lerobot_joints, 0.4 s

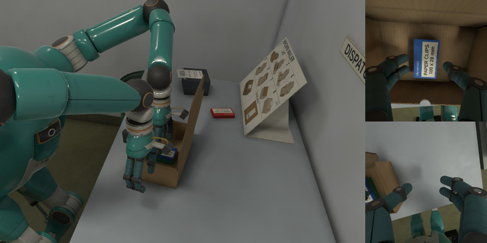R joints 167 60 -124 112 -59 65 -14, 480 -113 938, 13 -2 -99, -17 -99 0, 50, tips 0 -34 145, 12 33 146, -12 33 146. L joints 146 66 -107 120 -77 68 -12, 469 121 866, 13 0 -99, 0 -100 0, 63, tips 0 40 145, 12 -40 147, -12 -40 147. Torso joints 336. Base. Camera 635 -673 1537, -12 81 -58, 97 22 12
{"right_j1.pos": 167.3, "right_j2.pos": 59.7, "right_j3.pos": -123.5, "right_j4.pos": 111.9, "right_j5.pos": -59.1, "right_j6.pos": 65.1, "right_j7.pos": -13.9, "right_grip.pos": 40, "right_thumb_x.pos": 0.0, "right_thumb_y.pos": -34.3, "right_thumb_z.pos": 145.1, "right_index_x.pos": 11.5, "right_index_y.pos": 33.3, "right_index_z.pos": 146.2, "right_middle_x.pos": -11.5, "right_middle_y.pos": 32.6, "right_middle_z.pos": 146.3, "left_j1.pos": 146.4, "left_j2.pos": 65.7, "left_j3.pos": -107.4, "left_j4.pos": 119.7, "left_j5.pos": -77.3, "left_j6.pos": 68.1, "left_j7.pos": -11.8, "left_grip.pos": 50, "left_thumb_x.pos": 0.0, "left_thumb_y.pos": 40.0, "left_thumb_z.pos": 145.5, "left_index_x.pos": 11.5, "left_index_y.pos": -39.6, "left_index_z.pos": 147.1, "left_middle_x.pos": -11.5, "left_middle_y.pos": -39.7, "left_middle_z.pos": 146.7, "t1.pos": 336.4, "forward.pos": 0.0, "left.pos": 0.0, "turn_left.pos": 0.0}

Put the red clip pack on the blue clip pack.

{"right_j1.pos": 167.1, "right_j2.pos": 59.6, "right_j3.pos": -123.5, "right_j4.pos": 111.9, "right_j5.pos": -59.1, "right_j6.pos": 65.0, "right_j7.pos": -13.9, "right_grip.pos": 40, "right_thumb_x.pos": 0.0, "right_thumb_y.pos": -34.4, "right_thumb_z.pos": 145.2, "right_index_x.pos": 11.5, "right_index_y.pos": 33.4, "right_index_z.pos": 146.2, "right_middle_x.pos": -11.5, "right_middle_y.pos": 32.7, "right_middle_z.pos": 146.2, "left_j1.pos": 151.1, "left_j2.pos": 75.8, "left_j3.pos": -105.2, "left_j4.pos": 121.0, "left_j5.pos": -72.0, "left_j6.pos": 74.0, "left_j7.pos": -26.6, "left_grip.pos": 89, "left_thumb_x.pos": 0.0, "left_thumb_y.pos": 65.9, "left_thumb_z.pos": 145.3, "left_index_x.pos": 11.5, "left_index_y.pos": -64.9, "left_index_z.pos": 146.3, "left_middle_x.pos": -11.5, "left_middle_y.pos": -65.1, "left_middle_z.pos": 146.8, "t1.pos": 337.2, "forward.pos": -0.1, "left.pos": 0.0, "turn_left.pos": 0.0}
